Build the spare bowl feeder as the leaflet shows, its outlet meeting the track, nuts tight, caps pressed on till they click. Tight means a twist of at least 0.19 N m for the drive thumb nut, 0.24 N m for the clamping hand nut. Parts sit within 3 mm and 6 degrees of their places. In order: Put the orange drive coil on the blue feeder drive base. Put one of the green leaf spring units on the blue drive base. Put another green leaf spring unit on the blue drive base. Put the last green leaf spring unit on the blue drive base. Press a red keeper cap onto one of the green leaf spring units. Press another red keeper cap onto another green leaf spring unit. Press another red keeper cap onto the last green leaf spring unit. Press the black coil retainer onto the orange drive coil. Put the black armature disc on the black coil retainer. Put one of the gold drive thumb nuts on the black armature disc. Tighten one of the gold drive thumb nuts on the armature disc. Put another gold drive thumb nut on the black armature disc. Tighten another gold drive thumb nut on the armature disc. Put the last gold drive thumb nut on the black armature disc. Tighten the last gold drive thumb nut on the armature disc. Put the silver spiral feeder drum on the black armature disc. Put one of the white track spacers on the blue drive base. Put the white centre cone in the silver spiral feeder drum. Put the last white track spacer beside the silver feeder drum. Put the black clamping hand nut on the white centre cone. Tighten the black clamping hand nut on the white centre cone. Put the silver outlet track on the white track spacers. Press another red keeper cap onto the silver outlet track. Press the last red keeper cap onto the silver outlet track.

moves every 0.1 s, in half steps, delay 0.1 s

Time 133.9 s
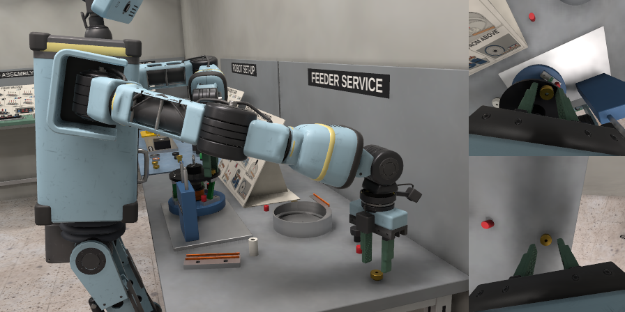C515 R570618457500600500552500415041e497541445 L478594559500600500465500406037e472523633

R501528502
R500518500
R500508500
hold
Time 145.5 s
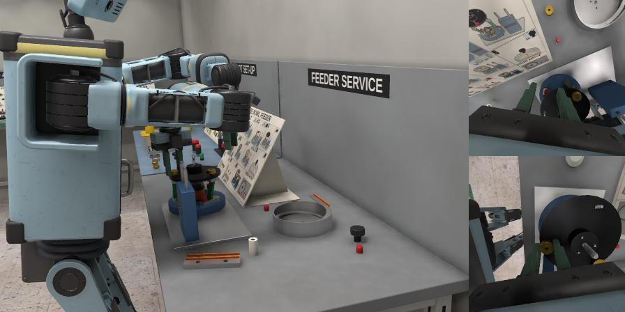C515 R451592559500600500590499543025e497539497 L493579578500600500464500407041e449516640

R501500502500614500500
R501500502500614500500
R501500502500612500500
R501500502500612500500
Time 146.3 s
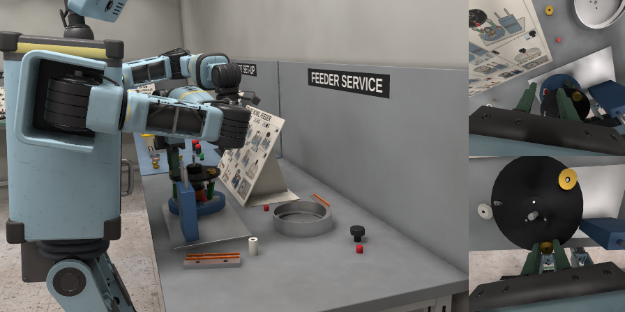C515 R451592559501600501534500406025e495547497 L493579578500600500464500407041e449516640

R500500500499598503510e496512500
R500500500500520500500e508474502
R500500500502436499500
R500500500500396500500
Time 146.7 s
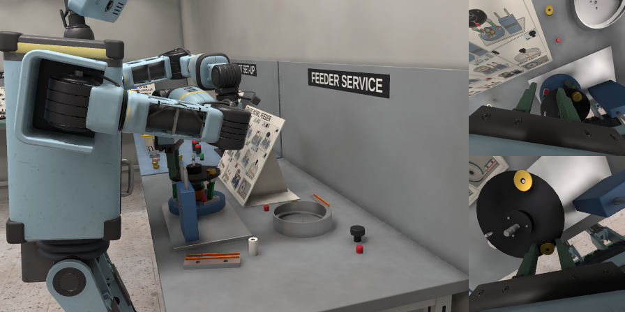C515 R451592559501600501497501400035e495548497 L493579578500600500464500407041e449516640

R500500500500388500500
R498500501502386499500
R500500500502388499500
R500500500500388500500
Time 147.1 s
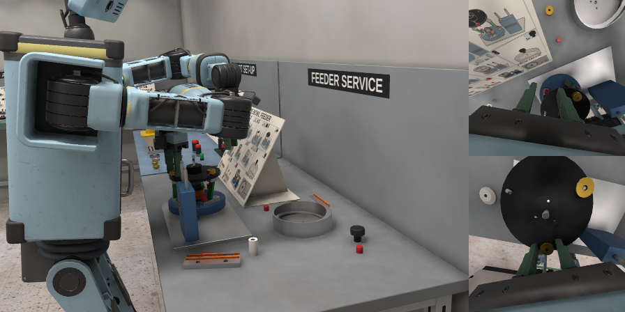C515 R451592559501600501572500431035e496542497 L493579578500600500464500407041e449516640

R500500500500388500500
R500500500502386499500
R500500500502388499500
R500500500500388500500
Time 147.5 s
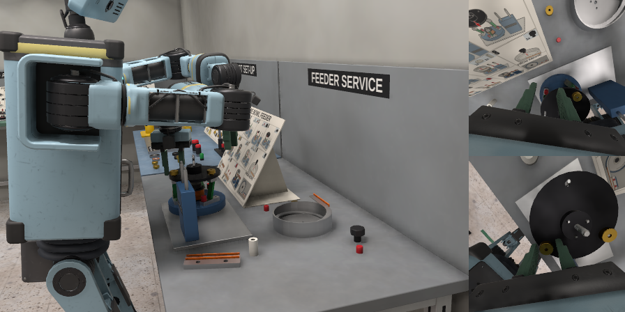C515 R451592559500600501600500507035e497538497 L493579578500600500464500407041e449516640

R500500500500388500500
R500500500502388499500
R500500500502388499500
R500500500500388500500
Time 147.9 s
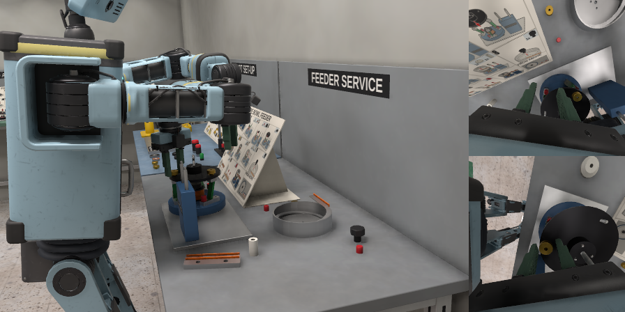C515 R451592559500600501562499578035e497535497 L493579578500600500464500407041e449516640

R500500500500388500500
R500500500502386499500
R500500500502388499500
R500500500500388500500
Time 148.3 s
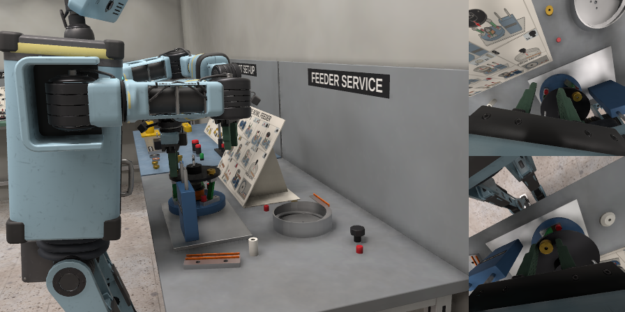C515 R451592559500600501484500599035e497532498 L493579578500600500464500407041e449516640

R500500500500388500500
R500500500502388499500
R500500500502388499500
R500500500502388499500
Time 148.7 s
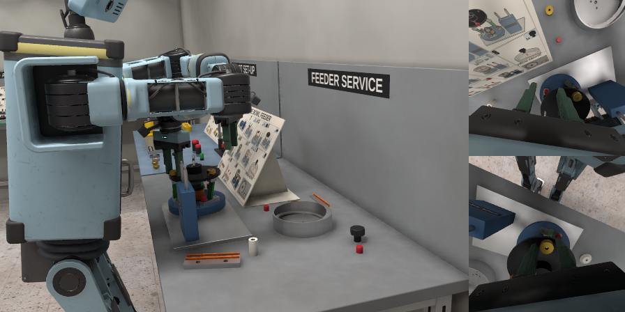C515 R451592559501600501416500555035e497530498 L493579578500600500464500407041e449516640

R500500500502386499500
R500500500501386497500
R500500500499404498465
R500500500500480500500
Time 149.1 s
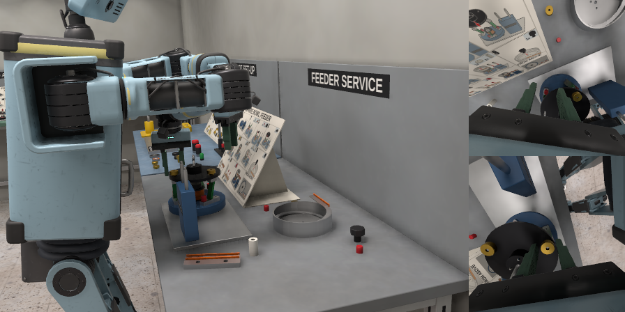C515 R451592559501600501403501475035e497528498 L493579578500600500464500407041e449516640

R500500500500564500500
R500500500498604501500
R500500500498614501500
R500500500500614500500
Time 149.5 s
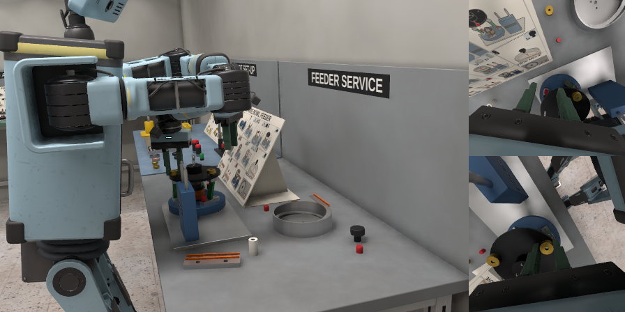C515 R451592559501600500402501519025e497528499 L493579578500600500464500407041e449516640

R500500500501612502500
R500500500501612502500
R500500500501612502500
R498500501499612503500
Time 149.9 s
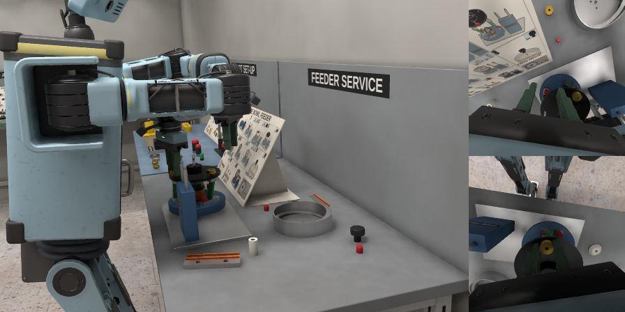C515 R451592559501600500448500586025e497530498 L493579578500600500464500407041e449516640

R498500501501612502500
R498500501501612502500
R498500501501614502500
R500500500500614500500
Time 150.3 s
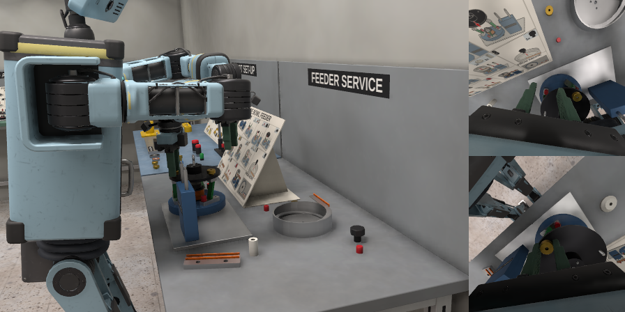C515 R451592559500600500529500596025e497533498 L493579578500600500464500407041e449516640

R501500502500612500500
R501500502501612502500
R501500502501612502500
R501500502498612501500
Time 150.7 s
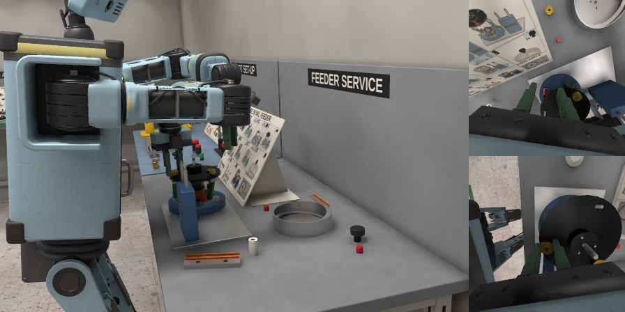C515 R451592559500600501590500543025e497536497 L493579578500600500464500407041e449516640

R501500502498614501500
R501500502500612500500
R500500500500612500500
R501500502500612500500
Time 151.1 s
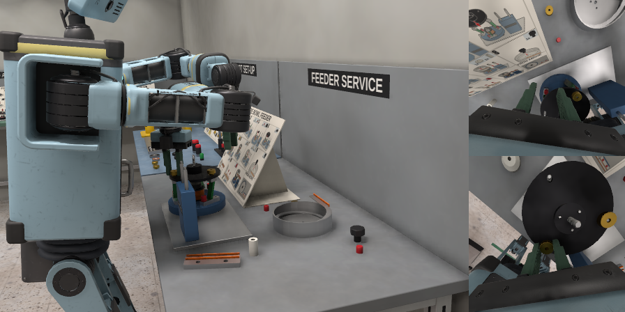C515 R451592559500600501593500462025e497539497 L493579578500600500464500407041e449516640

R501500502500612500500
R501500502501612502500
R500500500501612502500
R500500500501614502500
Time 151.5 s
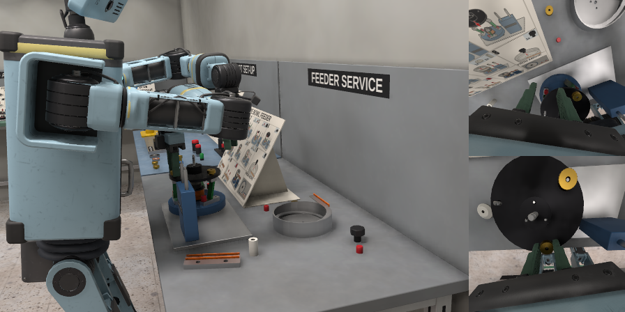C515 R451592559501600501534501406025e496543497 L493579578500600500464500407041e449516640

R500500500500606500500
R500500500500566500500
R501500502500524500500
hold
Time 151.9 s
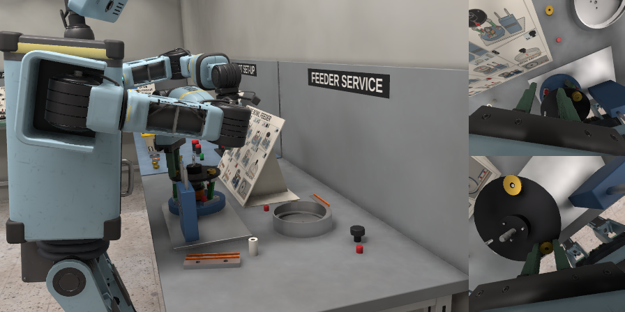C515 R451592559501600501475501403025e495547497 L493579578500600500464500407041e449516640

hold
R500500500503454501510
R500500500503408501500
R500500500502390499500
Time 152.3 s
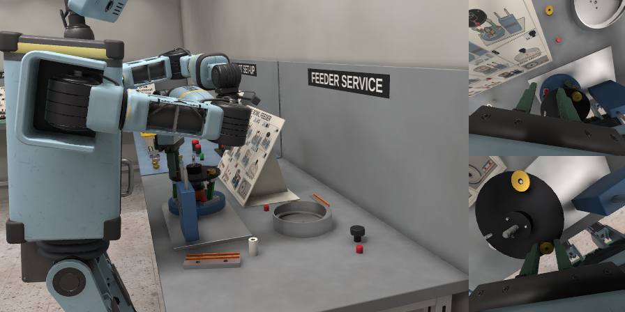C515 R451592559501600501497501400034e495546497 L493579578500600500464500407041e449516640

R498500501502388499500
R498500501502386499500
R500500500502388499500
R500500500500388500500
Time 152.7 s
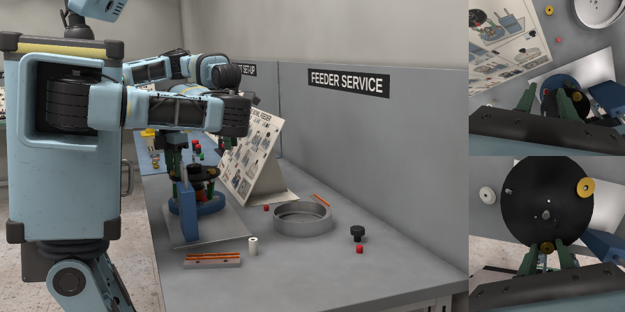C515 R451592559501600501572501431035e496541497 L493579578500600500464500407041e449516640

R500500500500388500500
R500500500502388499500
R500500500502388499500
R502500499502388499500
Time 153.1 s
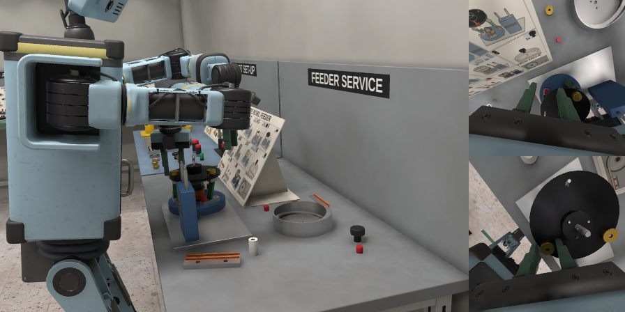C515 R451593559500600501600500506035e497538497 L493579578500600500464500407041e449516640

R500500500502388499500
R500500500502388499500
R500500500500388500500
R500500500500388500500
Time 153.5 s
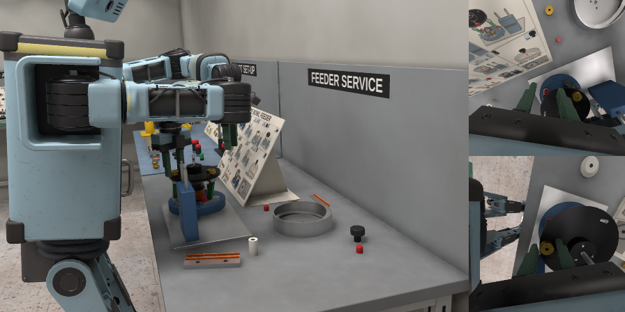C515 R451593559500600501562499578035e497534497 L493579578500600500464500407041e449516640

R500500500502388499500
R500500500502388499500
R500500500501386497500
R500500500501388497500
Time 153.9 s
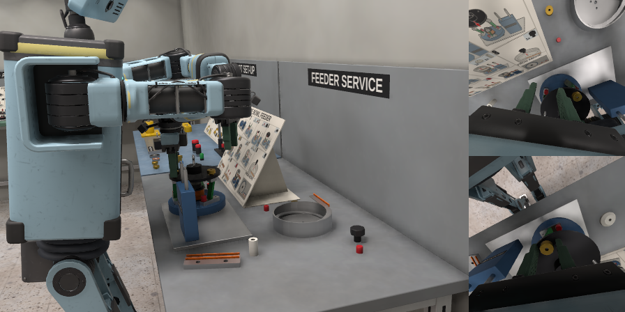C515 R451593559500600501484499599035e497532498 L493579578500600500464500407041e449516640

R500500500500388500500
R500500500500388500500
R500500500500386500500
R500500500502388499500
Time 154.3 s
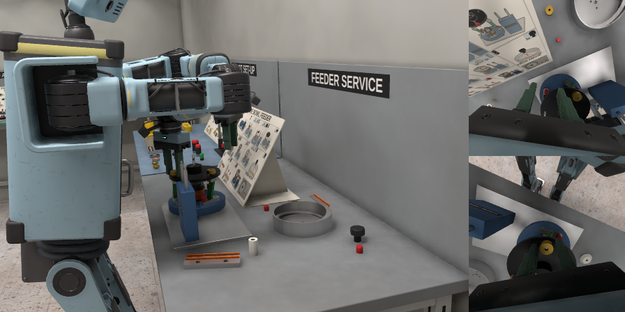C515 R451593559501600500416500555035e497530498 L493579578500600500464500407041e449516640

R500500500502388499500
R500500500501388497500
R500498500499402498466
R500500500500480500500
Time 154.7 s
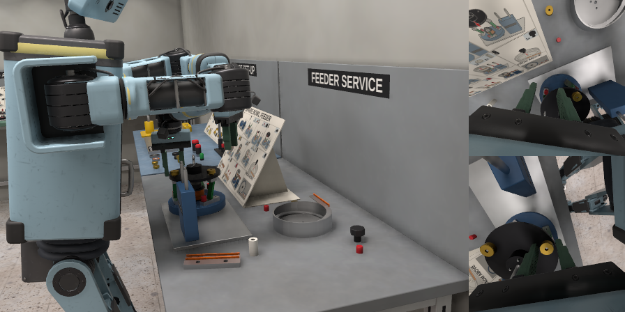C515 R451593559501600501403501476035e497528499 L493579578500600500464500407041e449516640

R500500500500564500500
R500502500500604500500
R500502500499612503500
R500502500499614503500
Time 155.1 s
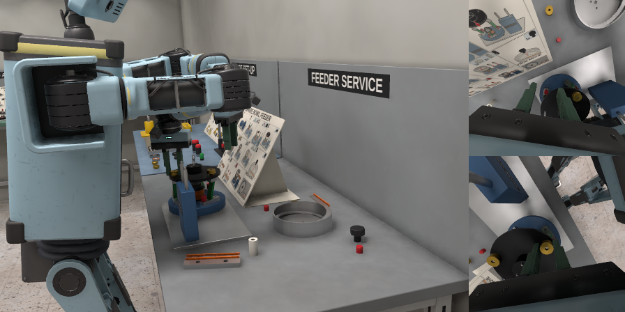C515 R451592559501600500402501518025e497528499 L493579578500600500464500407041e449516640

R500502500498614501500
R500502500500612500500
R500502500501612502500
R498502501501612502500
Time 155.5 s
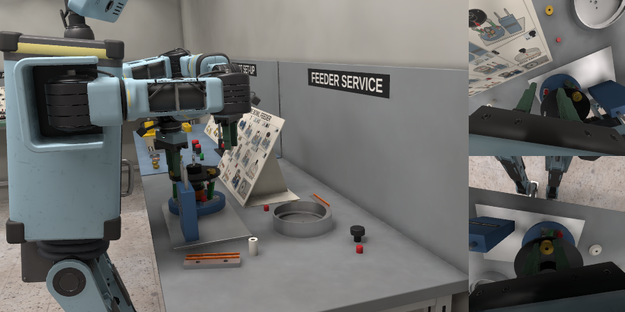C515 R451593559501600500448501585025e497530499 L493579578500600500464500407041e449516640

R498502501501614502500
R498502501501614502500
R500502500501612502500
R500502500501612502500
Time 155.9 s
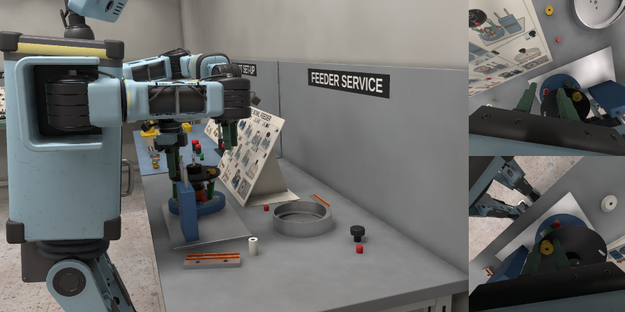C515 R451593559501600500529500596025e497532498 L493579578500600500464500407041e449516640

R500502500500612500500
R500502500498612501500
R501502502499614503500
R501502502501612502500
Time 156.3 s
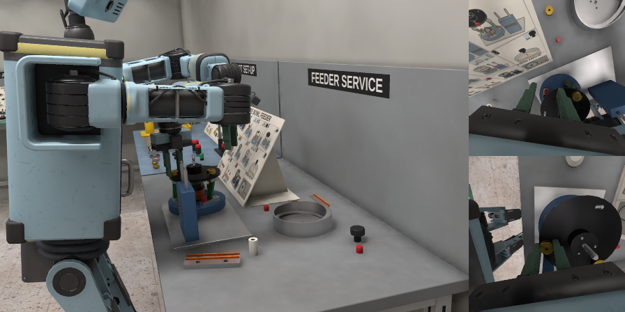C515 R451593559500600500590499543025e497535498 L493579578500600500464500407041e449516640

R501502502500612500500
R500502500500614500500
R500502500500612500500
R501502502499612503500
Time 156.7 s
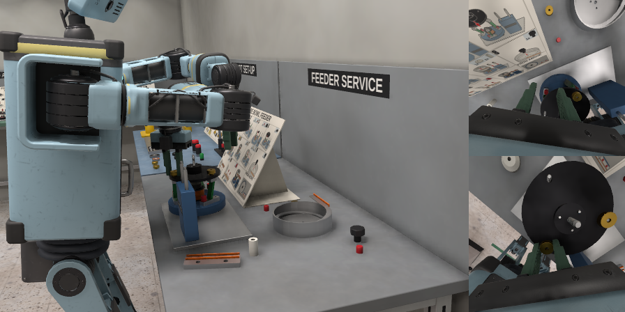C515 R451593559501600501593500462025e497538497 L493579578500600500464500407041e449516640

R501502502499614503500
R501502502500612500500
R500502500500612500500
R500502500501614502500
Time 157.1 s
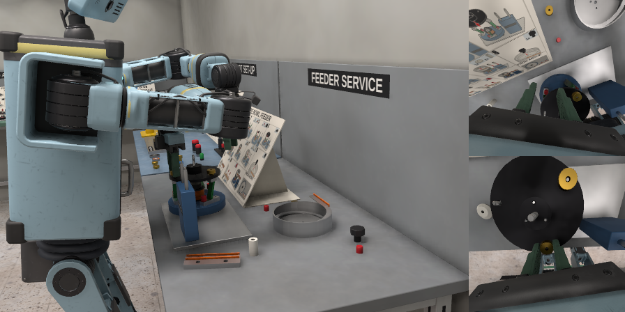C515 R451593559501600500534500406025e496542497 L493579578500600500464500407041e449516640

R500502500501598502510
R500502500500520500500
R501502502502436499500
R501500502502394499500
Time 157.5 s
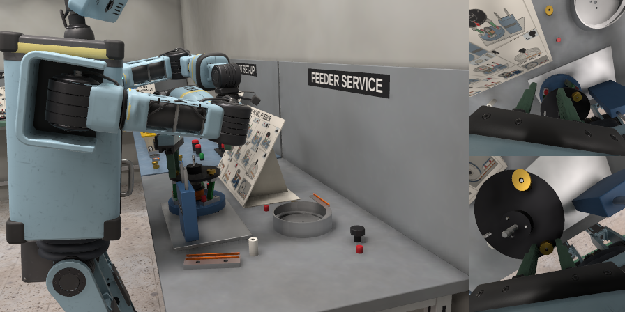C515 R451593559501600501497501400035e495546497 L493579578500600500464500407041e449516640

R500500500500388500500
R500498500500388500500
R500498500502388499500
R499500498502388499500
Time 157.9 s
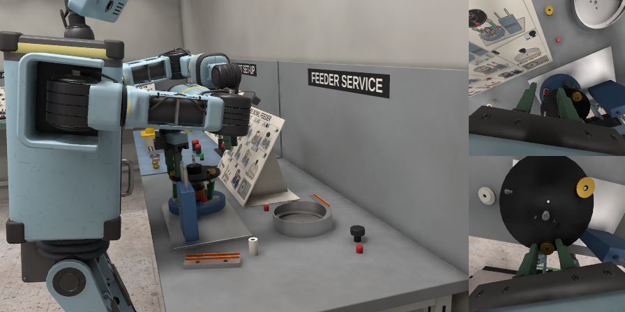C515 R451593559501600501572500430035e496541497 L493579578500600500464500407041e449516640

R500500500502388499500
R500500500500388500500
R500500500500388500500
R500500500500388500500
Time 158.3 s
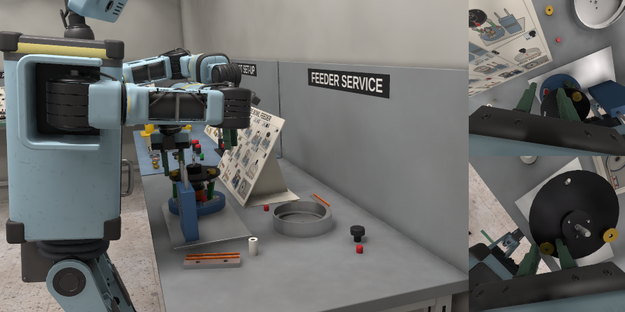C515 R451593559500600501600499506035e497537497 L493579578500600500464500407041e449516640

R500500500502386499500
R500500500502386499500
R500500500500388500500
R500500500500388500500
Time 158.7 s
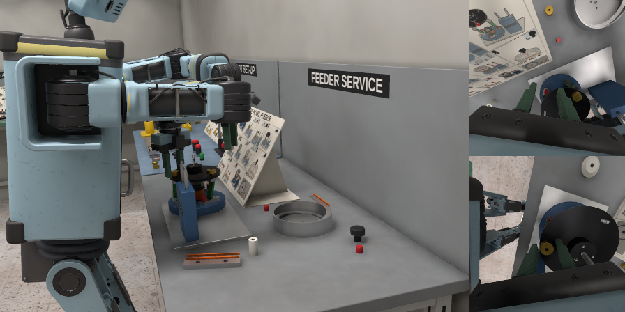C515 R451593559500600501562499578035e497534498 L493579578500600500464500407041e449516640

R500500500502388499500
R500500500502388499500
R500500500500388500500
R500500500500388500500
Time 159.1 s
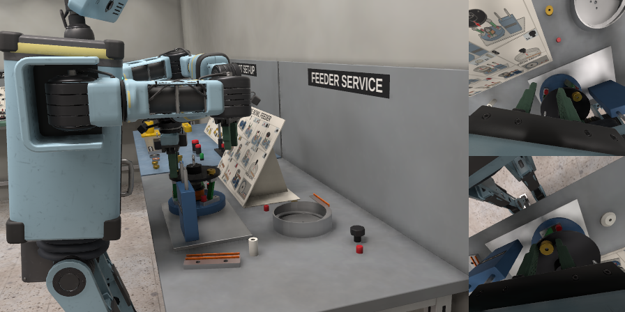C515 R451593559500600501484499599035e497531498 L493579578500600500464500407041e449516640

R500500500502388499500
R500500500502388499500
R500500500500388500500
R500500500499388498500
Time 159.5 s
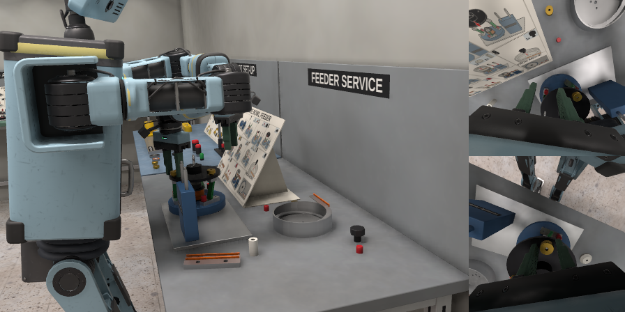C515 R451593559500600501416500555035e497529498 L493579578500600500464500407041e449516640

R500500500501388497500
R500500500502386499500
R500500500502394499500
R500500500500434500500
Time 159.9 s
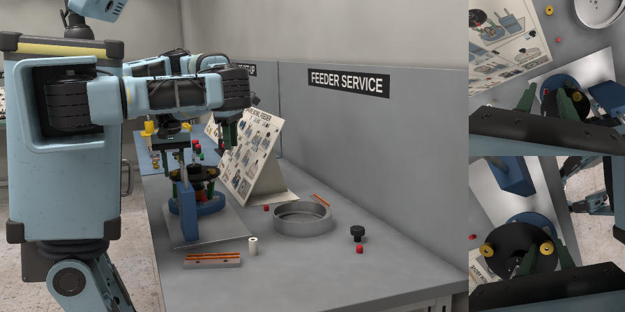C515 R451593559501600501403501475035e497527499 L493579578500600500464500407041e449516640

R500500500500476500500
hold
hold
R500500500500546500466
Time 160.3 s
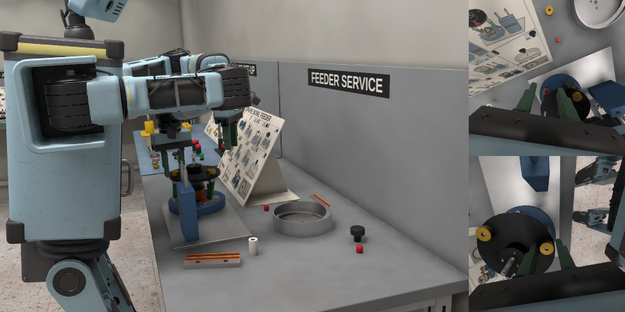C515 R451593559501600501410501456035e497527499 L493579578500600500464500407041e449516640

R500500500498590501500
R500500500498606501500
R500500500498608501500
R500500500500608500500
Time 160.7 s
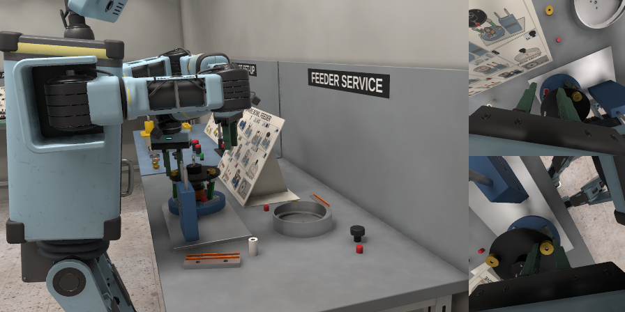C515 R451593559501600500401501517025e497528499 L493579578500600500464500407041e449516640

R500500500501608502500
R500500500501608502500
R500500500501608502500
R498500501500608500500
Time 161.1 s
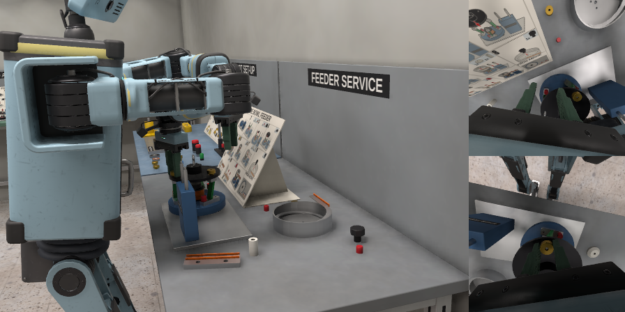C515 R451593559501600500443500582025e497530498 L493579578500600500464500407041e449516640

R498500501500608500500
R500500500501608502500
R500500500501608502500
R501500502501608502500
